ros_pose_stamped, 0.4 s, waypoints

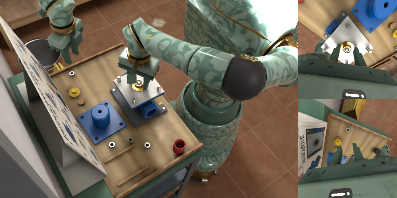R 571 -190 146, -1 0 -100, -84 -54 1, 33. L 437 -1 124, 0 0 -100, 51 -86 0, 40. Base. Camera 742 456 898, -33 -42 -84, -83 55 4
right_pose: {position: {x: 0.5710, y: -0.1899, z: 0.1461}, orientation: {x: 0.878, y: -0.479, z: -0.002, w: 0.003}}
right_gripper: {position: 0.0330}
left_pose: {position: {x: 0.4374, y: -0.0014, z: 0.1236}, orientation: {x: 0.964, y: 0.266, z: -0.002, w: 0.001}}
left_gripper: {position: 0.0399}
base: {forward: 0.0000, left: 0.0000, turn_left: 0.000}

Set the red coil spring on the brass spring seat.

right_pose: {position: {x: 0.5708, y: -0.1898, z: 0.1462}, orientation: {x: 0.878, y: -0.479, z: -0.002, w: 0.003}}
left_pose: {position: {x: 0.4367, y: 0.0064, z: 0.1489}, orientation: {x: 0.973, y: 0.229, z: -0.003, w: 0.001}}
base: {forward: -0.0001, left: 0.0001, turn_left: 0.000}
